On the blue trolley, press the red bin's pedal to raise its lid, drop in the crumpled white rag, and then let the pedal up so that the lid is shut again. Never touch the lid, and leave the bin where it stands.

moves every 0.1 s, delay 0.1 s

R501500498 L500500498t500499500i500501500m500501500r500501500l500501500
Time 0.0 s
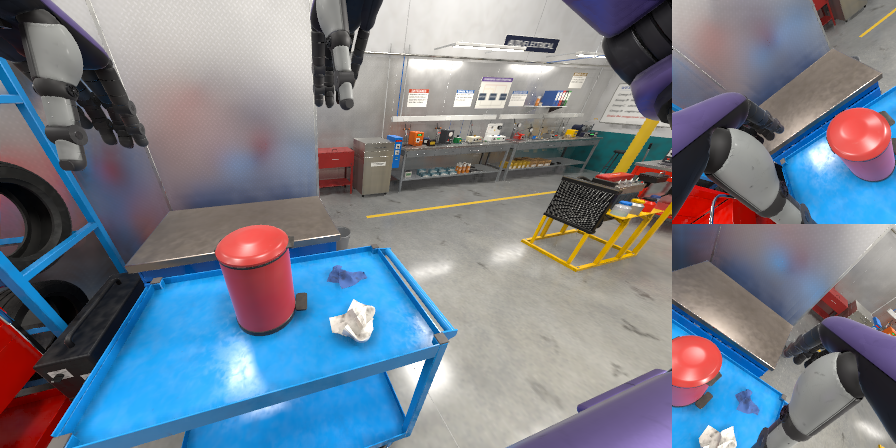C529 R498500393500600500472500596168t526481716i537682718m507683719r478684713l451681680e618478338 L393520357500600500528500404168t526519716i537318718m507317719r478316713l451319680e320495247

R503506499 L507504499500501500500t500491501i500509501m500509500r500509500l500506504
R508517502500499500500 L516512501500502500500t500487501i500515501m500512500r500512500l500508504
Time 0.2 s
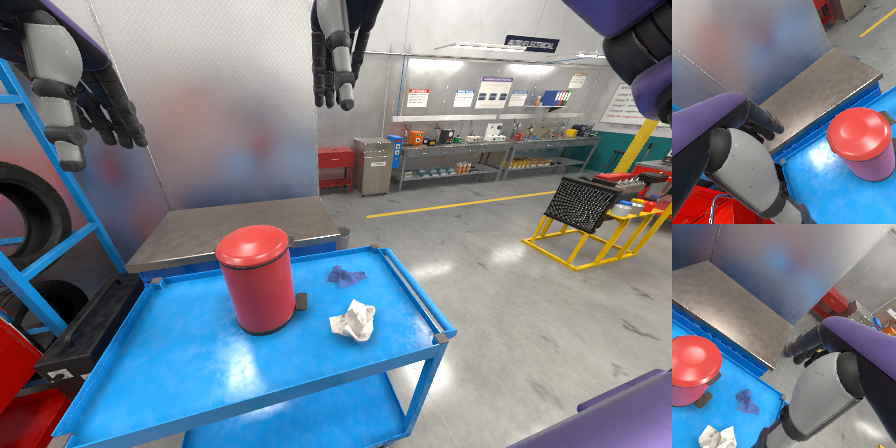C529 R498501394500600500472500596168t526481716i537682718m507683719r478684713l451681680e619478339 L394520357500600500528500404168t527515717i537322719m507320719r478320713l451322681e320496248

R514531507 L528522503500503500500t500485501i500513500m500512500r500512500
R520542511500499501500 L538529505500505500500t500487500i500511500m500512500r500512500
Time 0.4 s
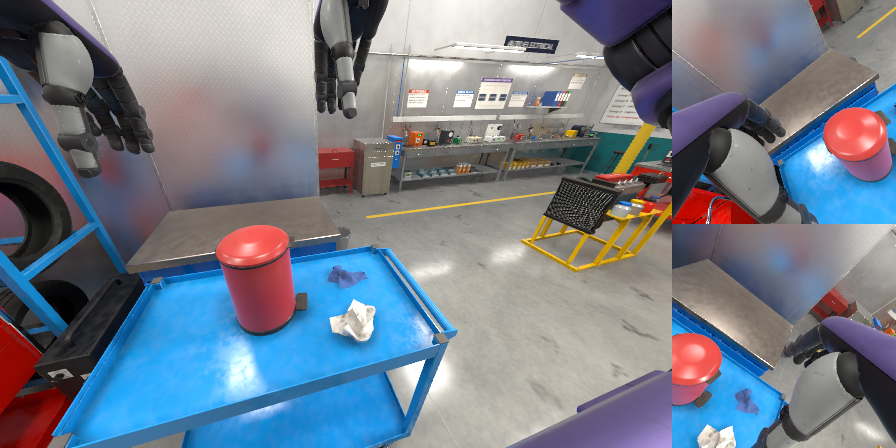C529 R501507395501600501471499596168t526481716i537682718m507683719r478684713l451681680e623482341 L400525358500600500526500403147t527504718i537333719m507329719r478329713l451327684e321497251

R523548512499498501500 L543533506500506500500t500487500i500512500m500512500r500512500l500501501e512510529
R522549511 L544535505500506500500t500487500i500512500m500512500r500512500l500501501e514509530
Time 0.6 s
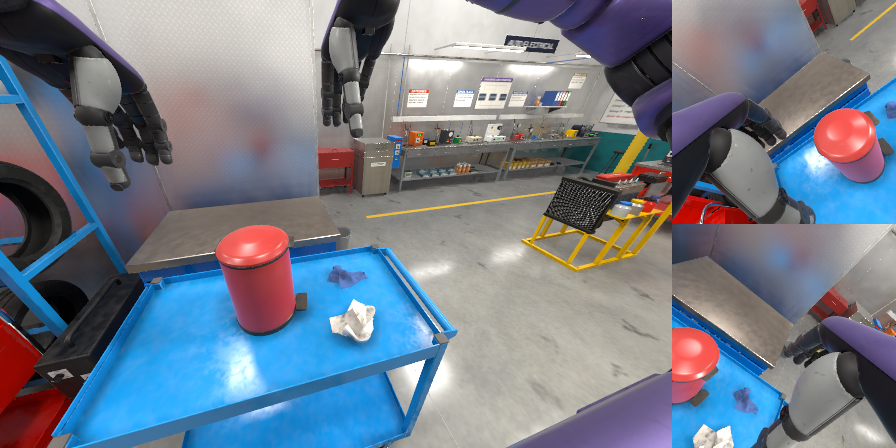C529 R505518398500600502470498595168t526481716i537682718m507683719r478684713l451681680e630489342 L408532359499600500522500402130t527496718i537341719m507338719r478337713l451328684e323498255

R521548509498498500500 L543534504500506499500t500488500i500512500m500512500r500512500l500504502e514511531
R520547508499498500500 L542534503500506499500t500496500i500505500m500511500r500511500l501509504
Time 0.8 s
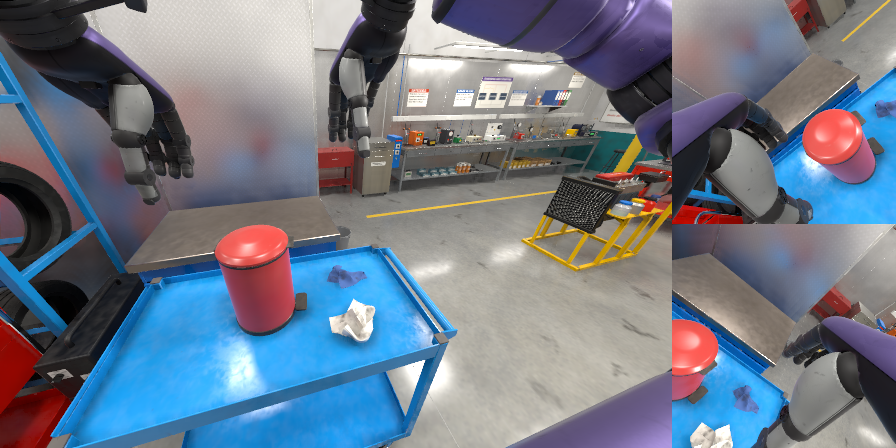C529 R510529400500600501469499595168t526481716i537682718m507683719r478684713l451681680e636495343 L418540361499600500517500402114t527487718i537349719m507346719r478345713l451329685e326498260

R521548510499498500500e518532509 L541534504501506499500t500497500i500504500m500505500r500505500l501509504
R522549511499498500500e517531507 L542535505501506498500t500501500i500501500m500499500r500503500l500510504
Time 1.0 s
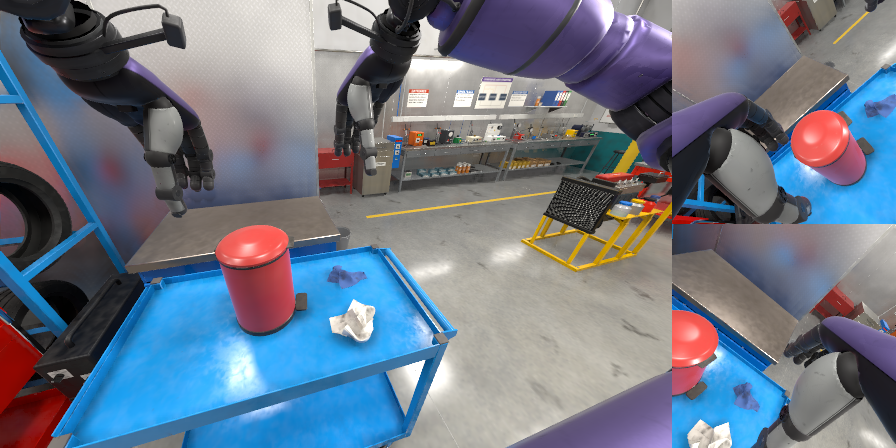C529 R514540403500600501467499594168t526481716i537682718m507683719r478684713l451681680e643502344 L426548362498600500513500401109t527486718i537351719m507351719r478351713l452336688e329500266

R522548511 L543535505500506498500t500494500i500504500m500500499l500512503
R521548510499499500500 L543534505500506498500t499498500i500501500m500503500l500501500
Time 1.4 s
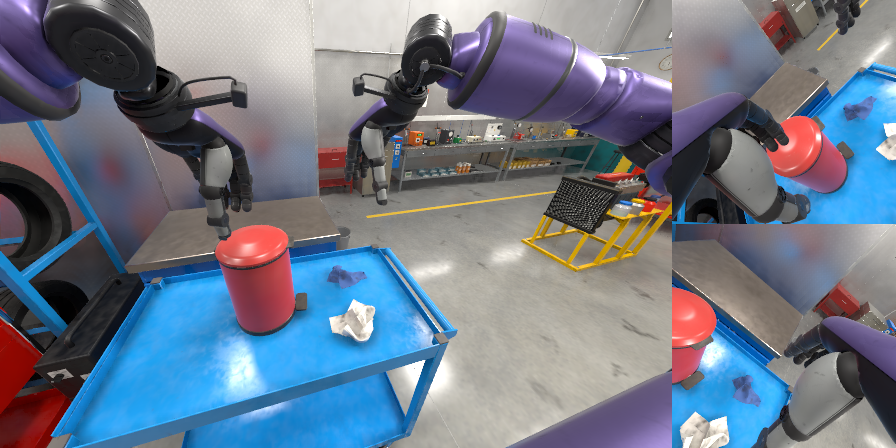C529 R523562408500600500464500593168t526481716i537682718m507683719r478684713l451681680e654515343 L445564365498600499504499400103t526482718i536354719m507353719r478352713l452344690e337504277

R522548510500499500500 L543534504501506498500e520521530
R521548510500498500500 L543534505501505498500l500501500e521523530
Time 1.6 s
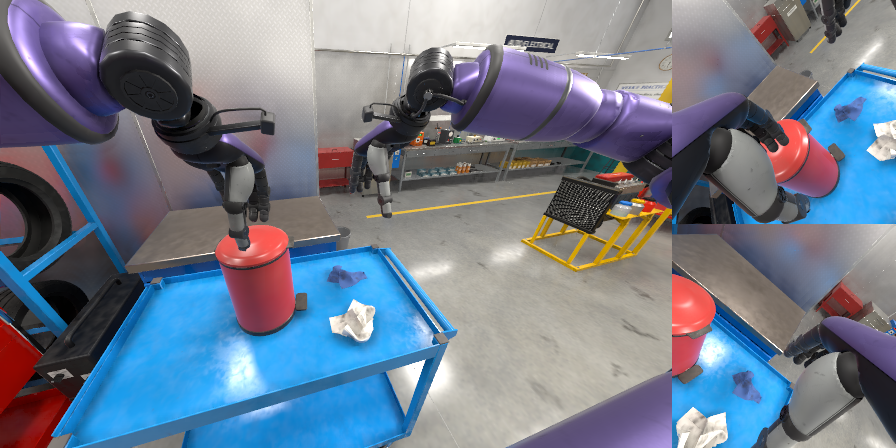C529 R528572411500600500463500593168t526481716i537682718m507683719r478684713l451681680e658521342 L454572366498600499500499400103t526483718i536353719m507353719r478352713l452348691e342506283

R521549510 L541534505501505498500e523524530
R521549510500499500500 L542535506501506498500e522525529
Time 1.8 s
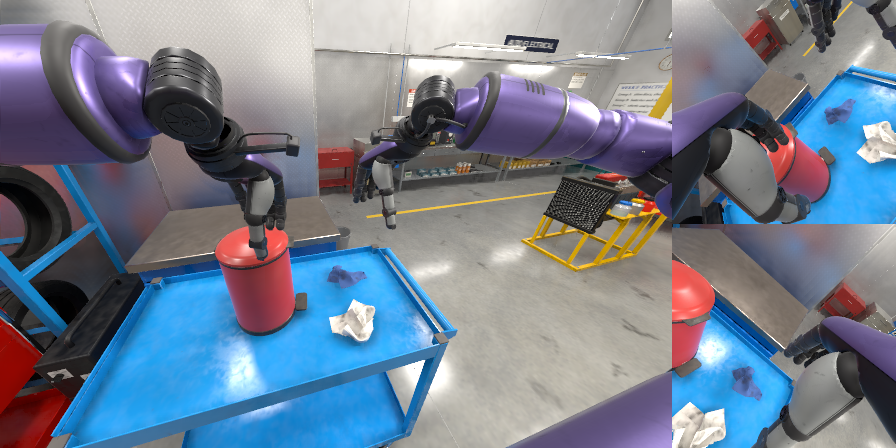C529 R532583414501600500461500592168t526481716i537682718m507683719r478684713l451681680e663527341 L463579368498600499496499400104t526483718i536353719m507353719r478352713l452349691e348508289

R521548511500499501500 L542534505501506498500
R522548511500498501500 L542535504502506498500
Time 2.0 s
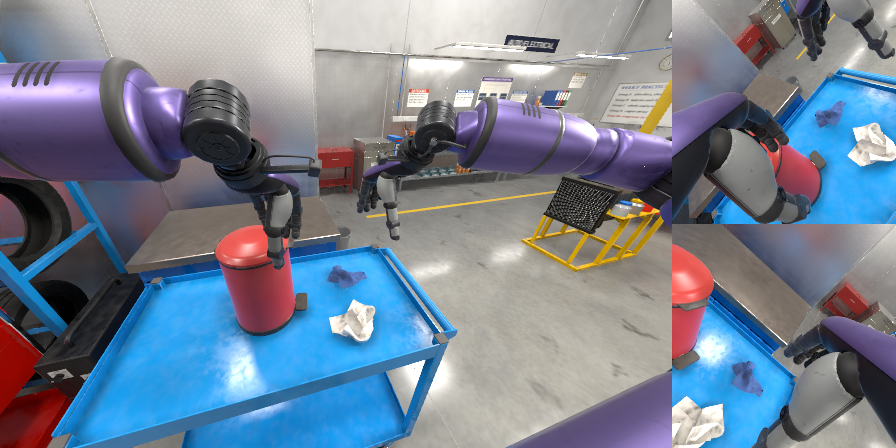C529 R537594416500600500460500592168t526481716i537682718m507683719r478684713l451681680e667533339 L472587369498600498491498400104t526483718i537353719m507353719r478352713l452348691e354512295

R522548510e507524499 L542534505502505498500
R521548510501499500500e505521499 L543534506502505498500e527527524
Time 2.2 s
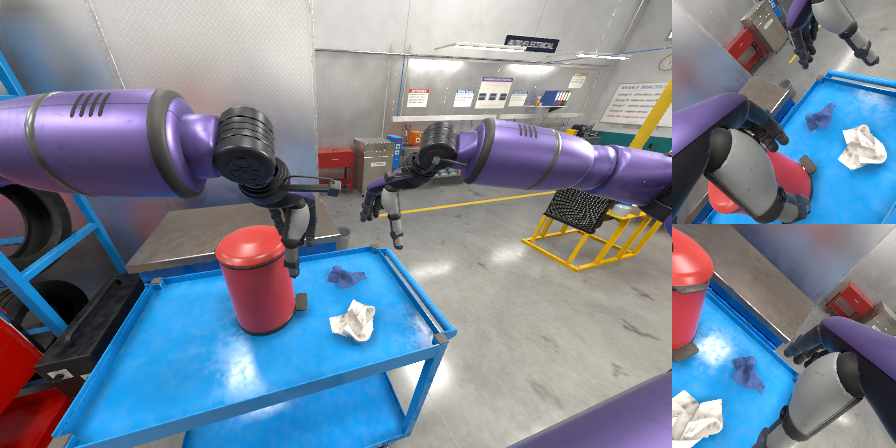C529 R541605419500600499458501591168t526481716i537682718m507683719r478684713l451681680e670537337 L481595371499600499487499401104t526483718i537353719m507353719r478352713l452348691e360516301

R521548511501499500500e504521500 L542535506501506499500e527528523
R521548511501499501500e503522501 L542535505502506498500e526529521
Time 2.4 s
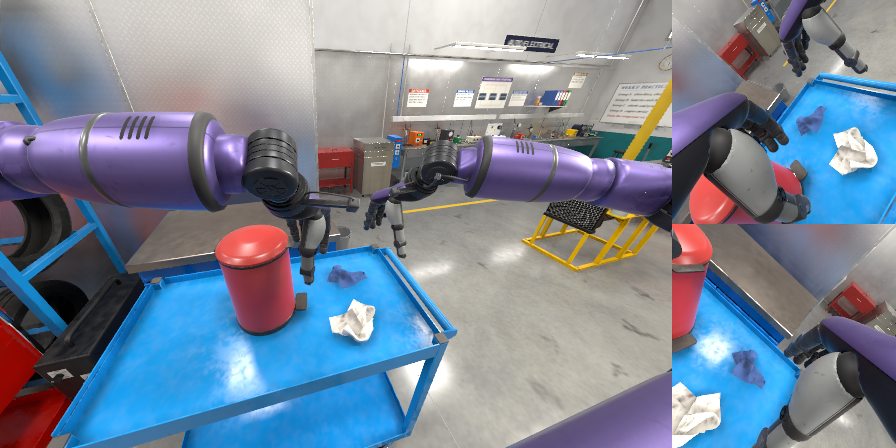C529 R546616422501600499457501590168t526481716i537682718m507683719r478684713l451681680e673542336 L490603372498600498483498402104t526483718i537353719m507353719r478352713l452348691e368520306

R522548511501499501500e502521501 L540536506502505498500
R522548511501499501500e500519502 L538537507502505498500
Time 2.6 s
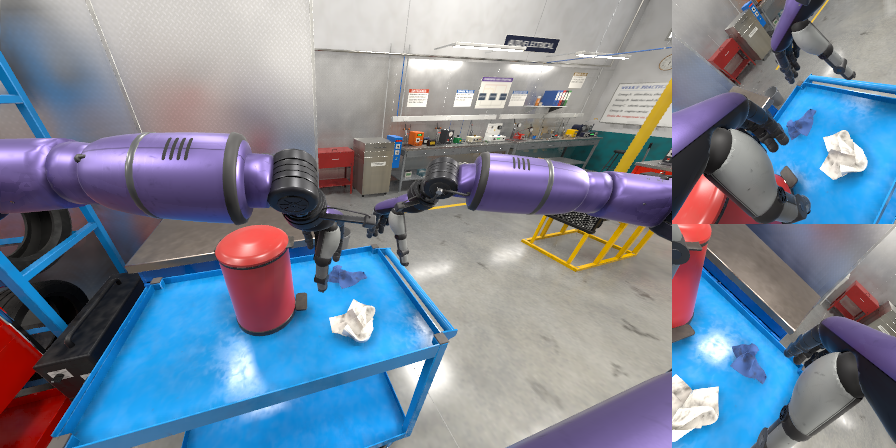C529 R550627424501600499456501590168t526481716i537682718m507683719r478684713l451681680e675546334 L499611374498600498479498402104t526483718i536353719m507353719r478352713l452348691e375524310

R521547511501499501500 L535539510502505498500
R521547510 L532541512502504497500
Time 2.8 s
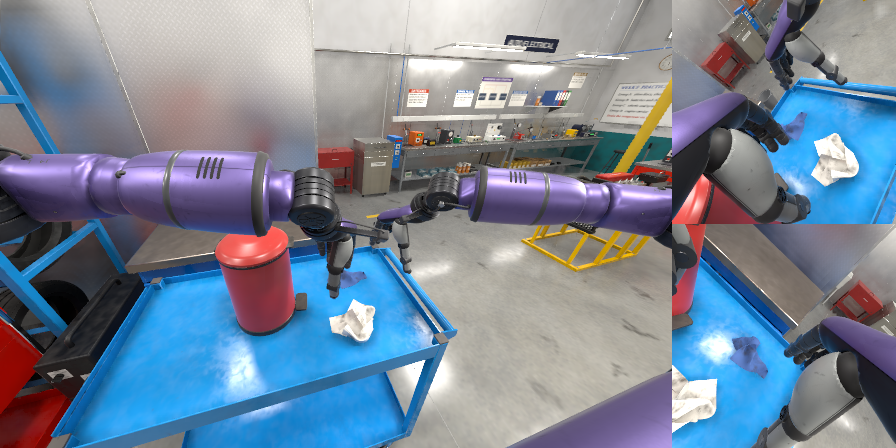C529 R555637427500600498454502589168t526481716i537682718m507683719r478684713l451681680e677549332 L507619376498600498474497403104t526483718i537353719m507353719r478352713l452348691e382529314

R517538509502500501500 L528543515503503497500e518537512
R512527506 L524545516503502498500e517536510
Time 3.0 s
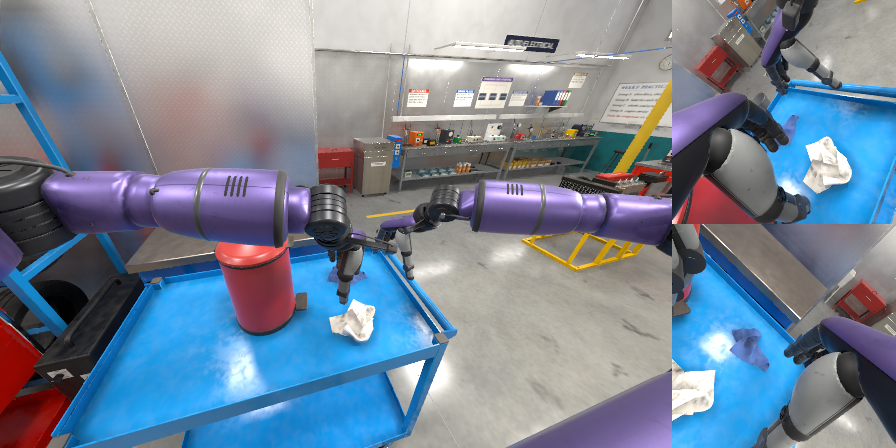C529 R559647429500600498454502589168t526481716i537682718m507683719r478684713l451681680e678553331 L513629379498600498472497404104t526483718i537353719m507353719r478352713l452348691e387535316

R507514503502500500500 L520546517503502498500e517540509
R503504501 L516547519e514542507
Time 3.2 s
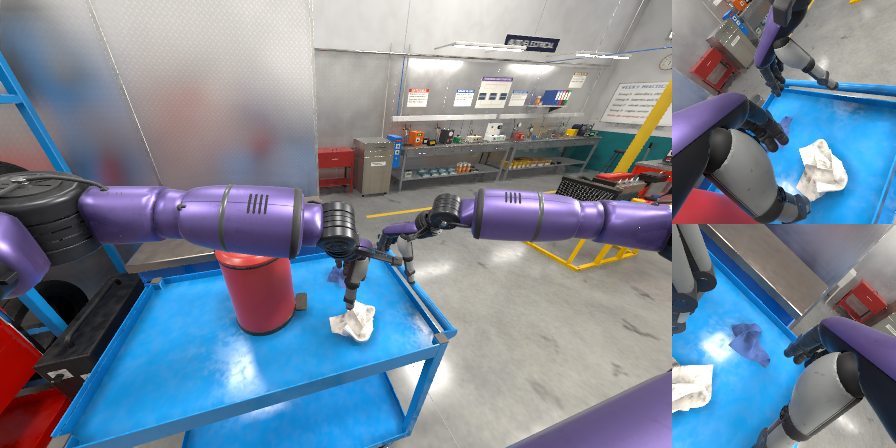C529 R560651430500600499453501588168t526481716i537682718m507683719r478684713l451681680e679554331 L518639383498600498470497405104t526483718i537353719m507353719r478352713l452348691e393542318

L510547521503501497500e510542505
L507545522e509539504
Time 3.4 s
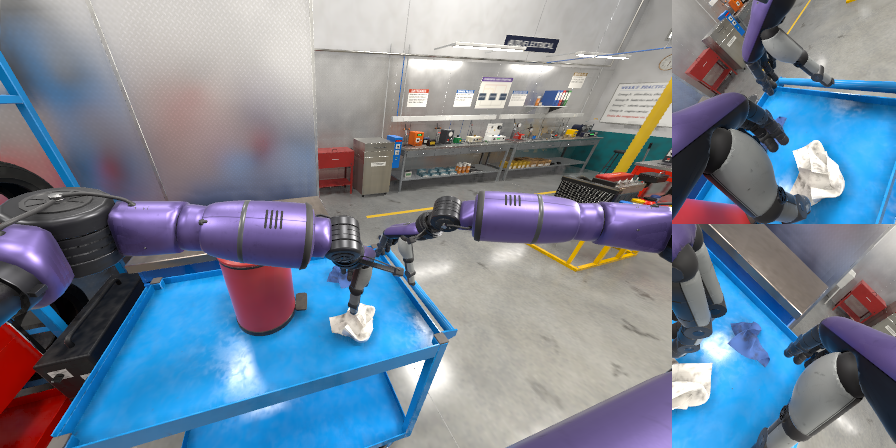C529 R561651430500600500453500589168t526481716i537682718m507683719r478684713l451681680e679554330 L521650388498600497468497405104t526483718i537353719m507353719r478352713l452348691e397549320

L503538519e506542502
L502527513e501546500
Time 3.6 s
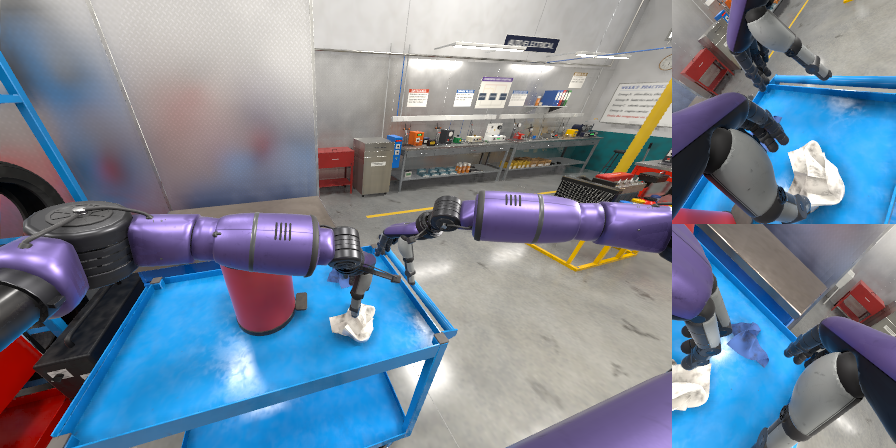C529 R561651430500600500454500589168t526481716i537682718m507683719r478684713l451681680e679554330 L522659392498600497468497405104t526483718i537353719m507353719r478352713l452348691e399556320

L499515507e495537498
L498506503e495521498
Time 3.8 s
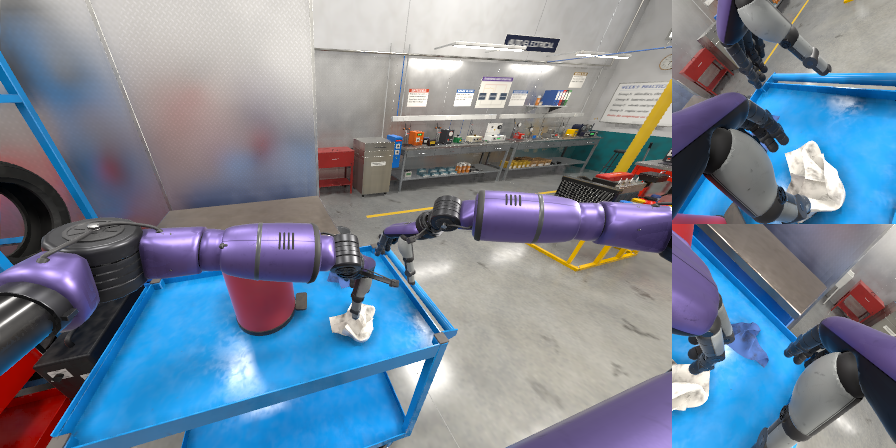C529 R560651430500600500454500589168t526481716i537682718m507683719r478684713l451681680e679554330 L523663394499600498468498405104t526483718i537353719m507353719r478352713l452348691e399563320

Le497510499
L499499499
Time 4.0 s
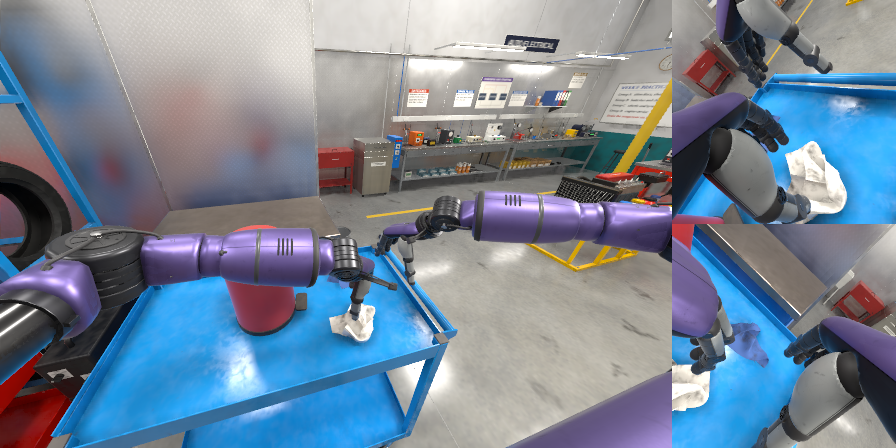C529 R561651431500600500454500589168t526481716i537682718m507683719r478684713l451681680e679554331 L522663395500600500469500405104t526483718i537353719m507353719r478352713l452348691e398564320

hold
hold
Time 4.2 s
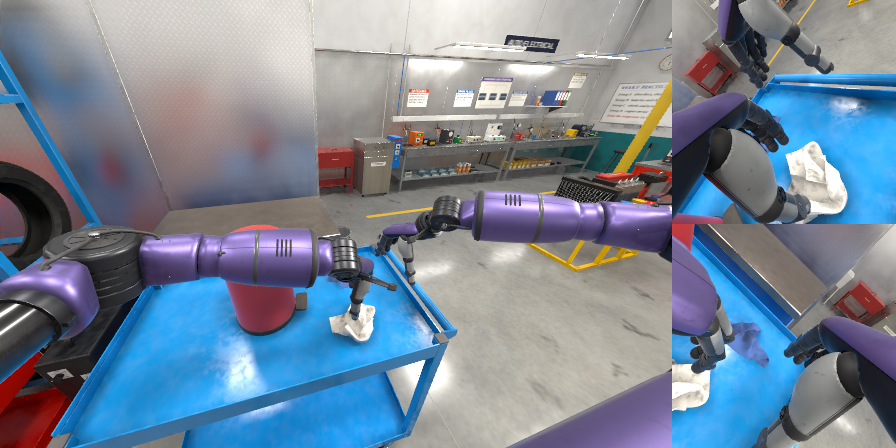C529 R560651430500600500454500589168t526481716i537682718m507683719r478684713l451681680e679554331 L522663395500600500469500405104t526483718i537353719m507353719r478352713l452348691e398564320

hold
R500498497 L500498498
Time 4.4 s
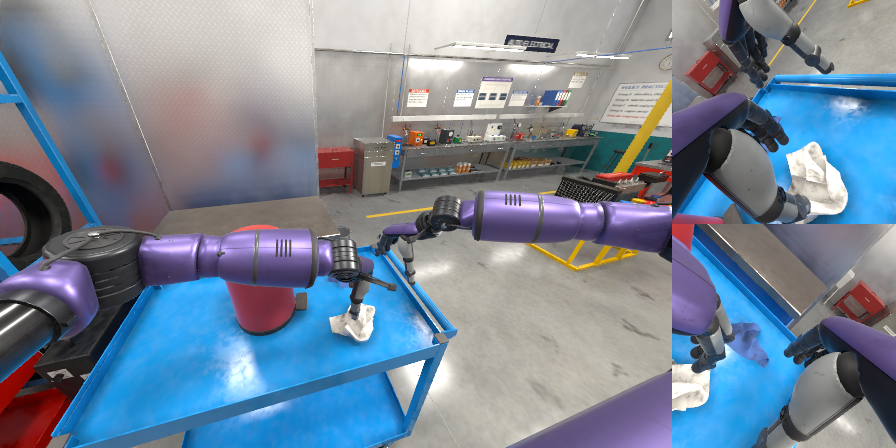C529 R560651431500600500454500589168t526481716i537682718m507683719r478684713l451681680e679554331 L522663395500600500469500405104t526483718i537353719m507353719r478352713l452348691e398564320

R500498497
hold
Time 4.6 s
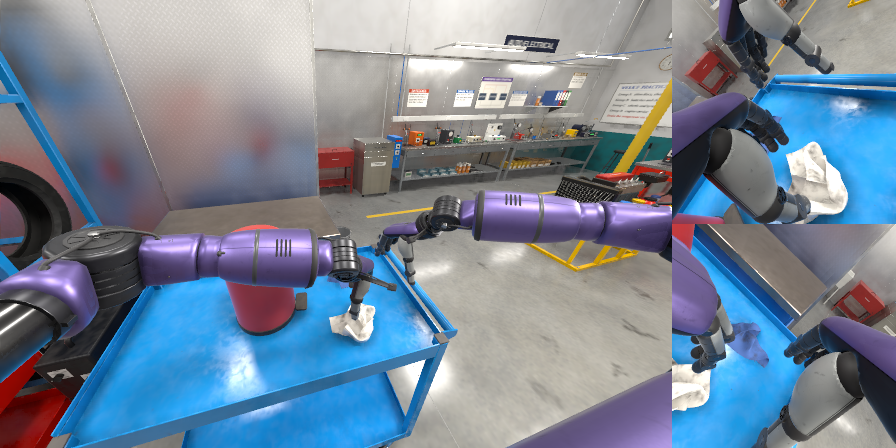C529 R560650430500600500454500589168t526481716i537682718m507683719r478684713l451681680e679554330 L522663395500600500469500405104t526483718i537353719m507353719r478352713l452348691e398564320

hold
L501511498t500495500i500505500m500505500r500505500l500505500e501523498
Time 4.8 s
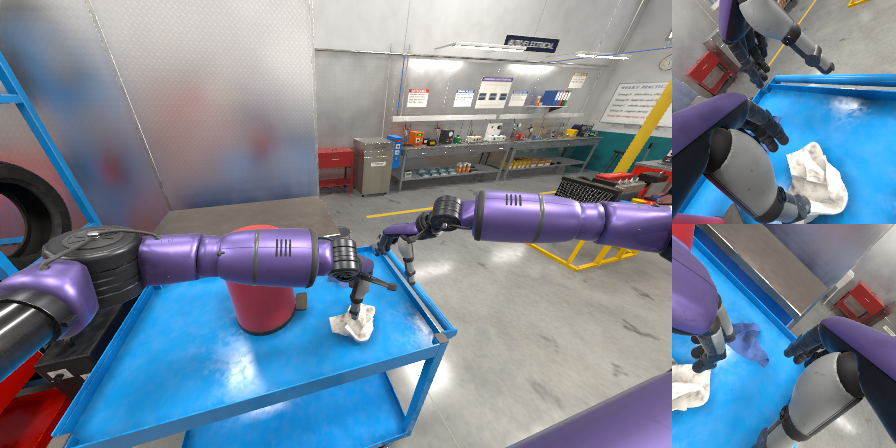C529 R560650430500600500454500589168t526481716i537682718m507683719r478684713l451681680e679554330 L522663395500600500469500405104t526483718i537353719m507353719r478352713l452348691e398564320

L501524498e504540497
L500540497t500495500i500505500m500505500r500505500l500505500e504545495
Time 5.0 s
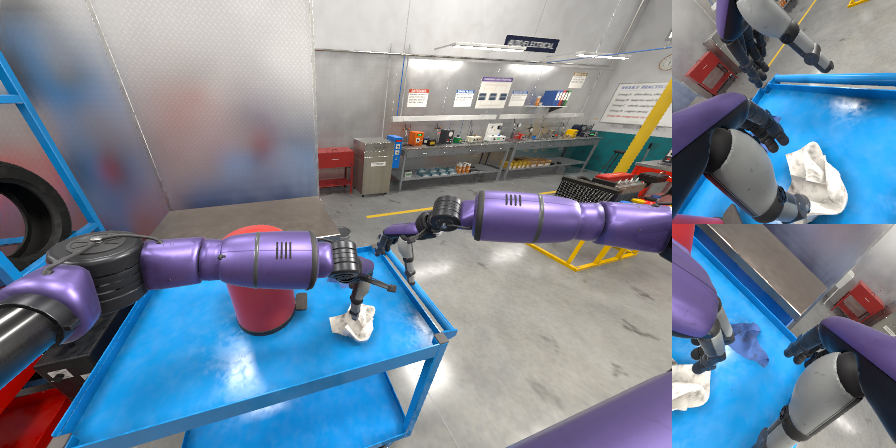C529 R560651430500600500454500589168t526481716i537682718m507683719r478684713l451681680e679554331 L522668395500600500469500405097t527480718i536357719m507357719r478356713l452353691e398571319

L500547499t500496500i500505500m500505500r500505500l500505500e508542495
L501548499501500500500t500496500i500505500m500505500r500505500l500505500e508551491
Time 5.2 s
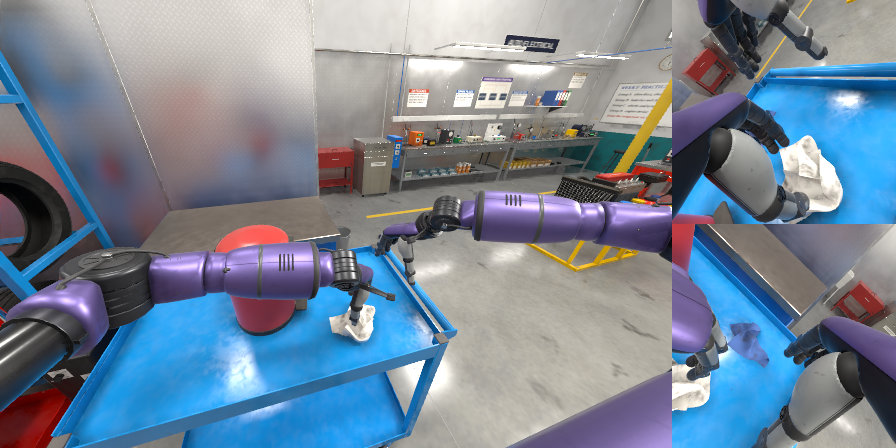C529 R560651430500600500454500589168t526481716i537682718m507683719r478684713l451681680e679554330 L522678395500600499469499405092t527477718i536359719m507359719r478358713l452356691e399578318

L501545498t500496500i500505500m500505500r500505500l500505500e506550489
L500537497t500496500i500505500m500505500r500505500l500505500e505543489
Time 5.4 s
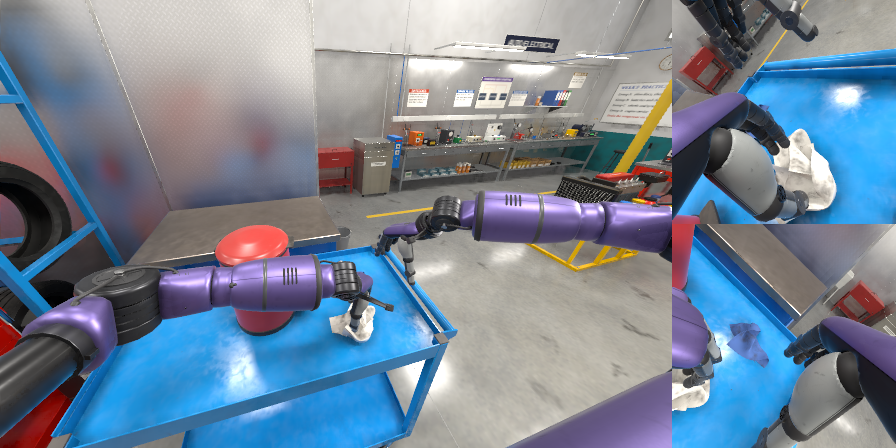C529 R560651430500600500454500589168t526481716i537682718m507683719r478684713l451681680e679554330 L522688395499600499468498405086t527475718i536363719m507363719r478362713l452359691e401588316

L499526498t500496500i500505500m500505500r500505500l500505500e504539489
L499515498t499496500i500505500m500505500r500505500l500505500e502528491
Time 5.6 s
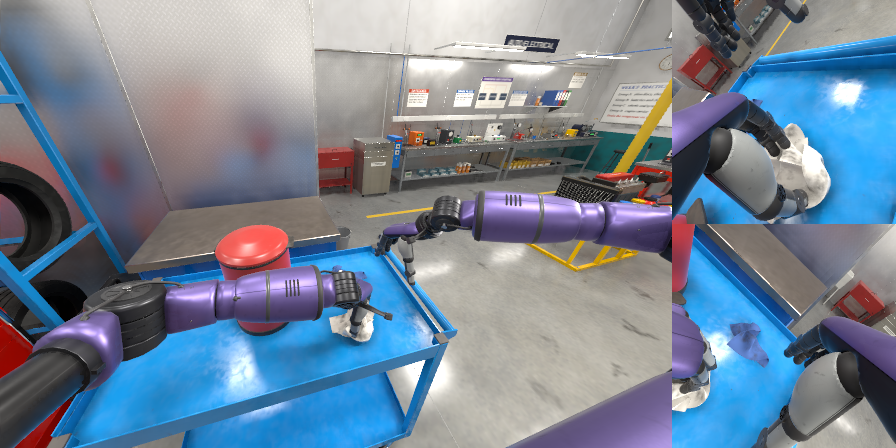C529 R560651430500600500454500589168t526481716i537682718m507683719r478684713l451681680e679554330 L522695395499600499469499405079t527472718i536367719m507367719r478366713l452364691e401596314

Lt499496500i500505500m500504500r500505500l500505500e502515495
L500500499t500496500i500505500m500504500r500505500l500505500
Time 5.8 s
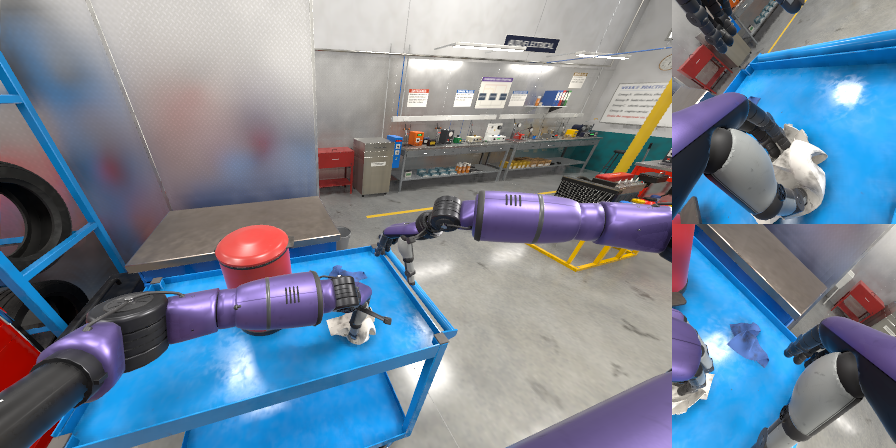C529 R560651430500600500454500589168t526481716i537682718m507683719r478684713l451681680e679554330 L522696395499600500469500405074t526470718i536369719m507369719r478368713l452366691e401599313

R501499498 Lt500496500i500505500m500504500r500505500l500505500
Lt500495500i500505500m500504500r500505500l500505500
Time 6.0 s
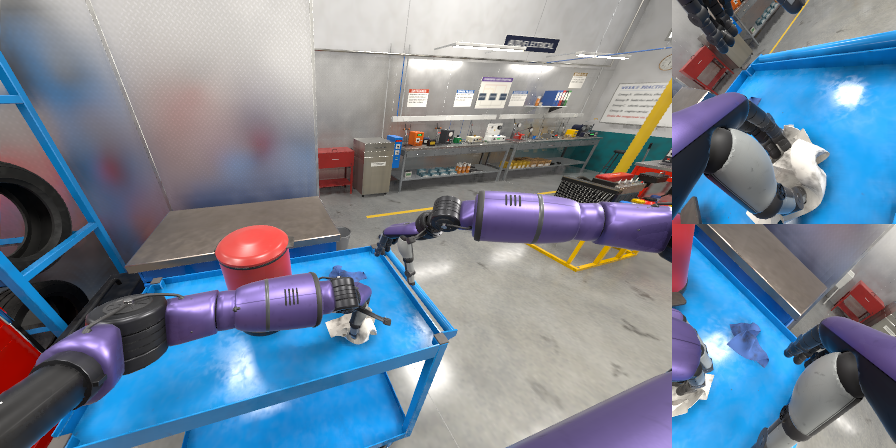C529 R560651430500600500454500589168t526481716i537682718m507683719r478684713l451681680e679554330 L522696395500600500469500405069t526468718i536373719m507372719r478372713l452370691e401599313

Lt500495500i500505500m500504500r500505500l500505500
Lt500495500i501505500m500504500r500505500l500505500
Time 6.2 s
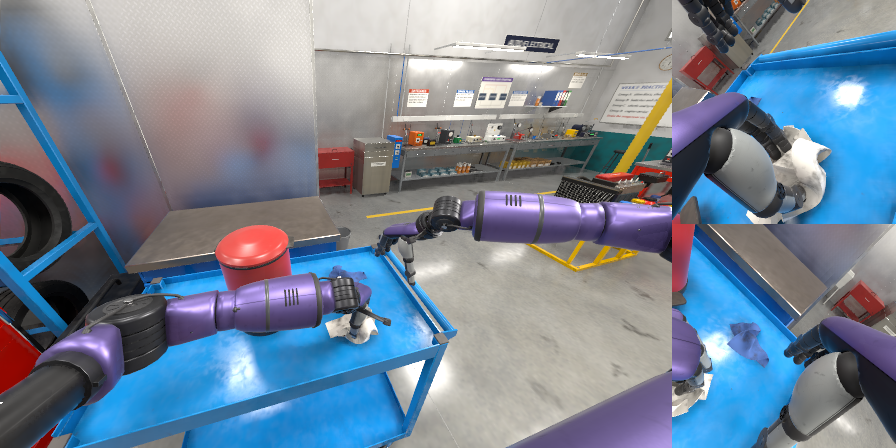C529 R560651430500600500454500589168t526481716i537682718m507683719r478684713l451681680e679554330 L522696395500600500469500405063t526465718i536376719m507374719r478375713l452373691e401599313

L501500498t500495500i501505500m500504500r500505500l500505500
Lt500495500i500505500m500504500r500505500l500505500
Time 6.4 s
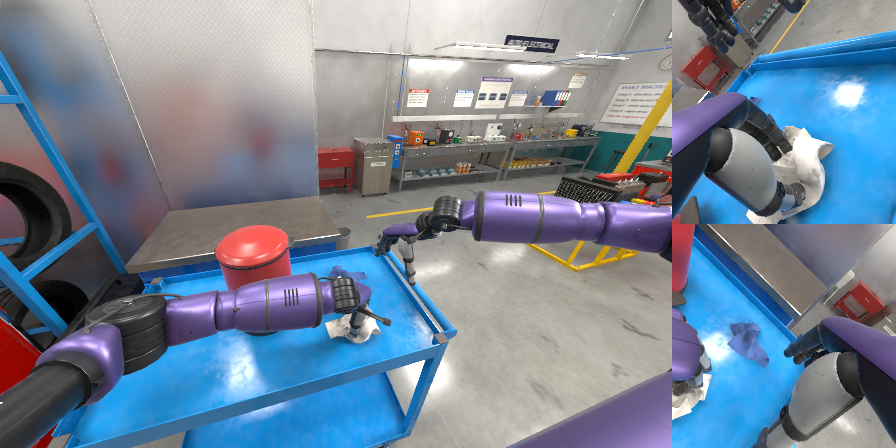C529 R561651430500600500454500589168t526481716i537682718m507683719r478684713l451681680e679554330 L523696395500600500469500405056t526461718i537380719m507378719r478379713l452377691e401599313

Lt500495500i500505500m500504500r500505500l500505500
Lt500495500i500505500m500504500r500505500l500505500
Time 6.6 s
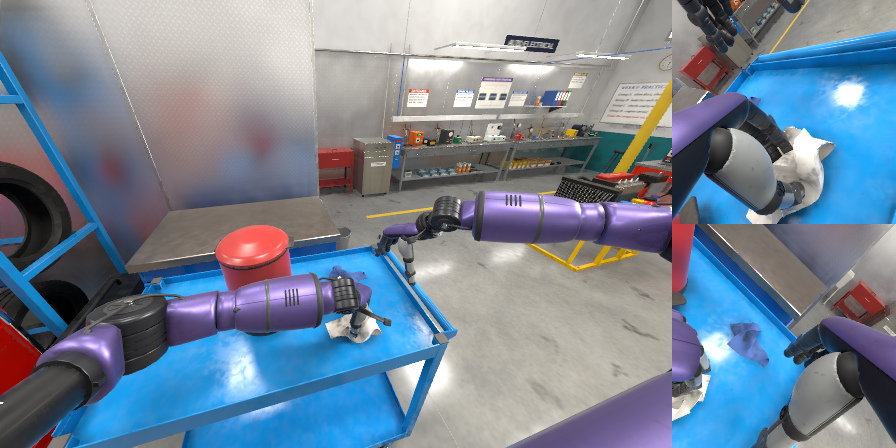C529 R560651430500600500454500589168t526481716i537682718m507683719r478684713l451681680e679554330 L522696395500600500469500405052t526459718i537382720m507380719r478382713l452379691e401599313

Lt500495500i500505500m500504500r500505500l500505500
Lt500494500i500506500m500504500r500505500l500505500
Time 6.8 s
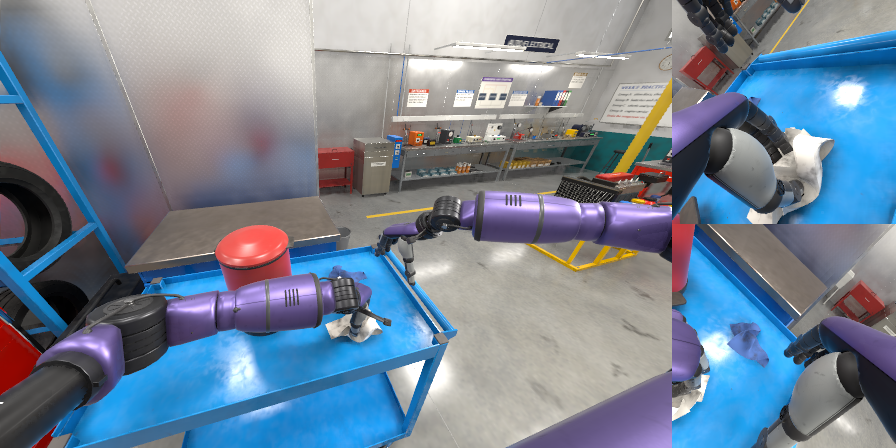C529 R560651430500600500454500589168t526481716i537682718m507683719r478684713l451681680e679554330 L523696395500600500469500405046t526456718i537385720m507383719r478385713l452383691e401599313

Lt500494500i500506500m500504501r500505500l500505500
Lt500494500i500506500m500504501r500505500l500505500
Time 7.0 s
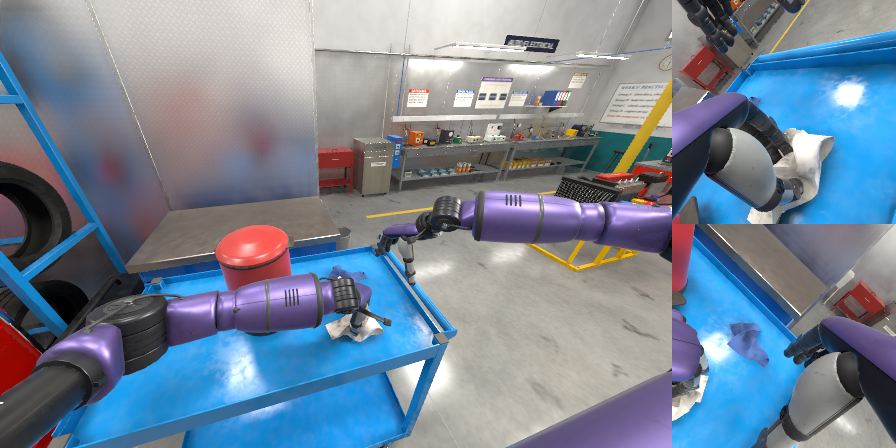C529 R561651430500600500454500589168t526481716i537682718m507683719r478684713l451681680e679554330 L523696395500600500469500405039t527452718i537389720m507385719r478388713l452386691e401599313

Rt502501501i500502499 Lt500494500i500506500m500505500r500505500l500505500
Rt542527504i502516493m500509499r500502499 Lt500494500i500506500m500506500r500505500l500505500
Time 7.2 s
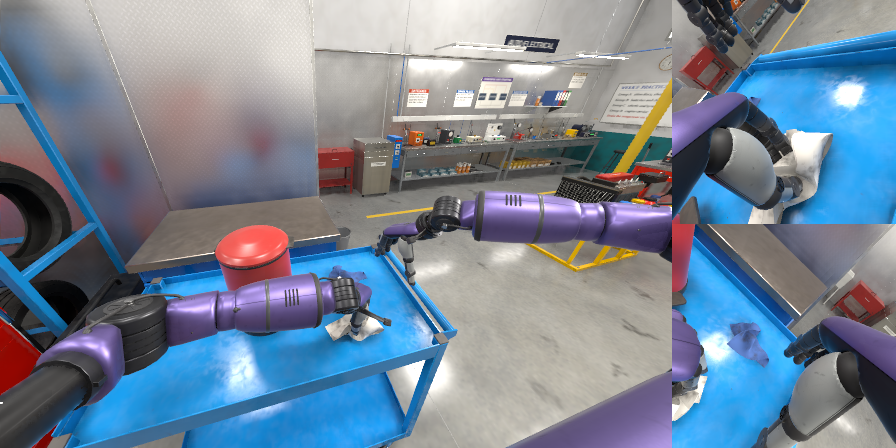C529 R560651430500600500454500589168t527482716i537683718m507683719r478684713l451681680e679554330 L523696395500600500469500405033t527449718i537392720m508388720r478392713l452390691e401599313

Rt591577489i504533484m500530495r498518494l497505497 Lt500494500i500507500m499506500r500505500l500505500
Rt596625455i507553466m500557481r496538484l492510494 Lt500494500i500507500m499506500r500505500l500505500
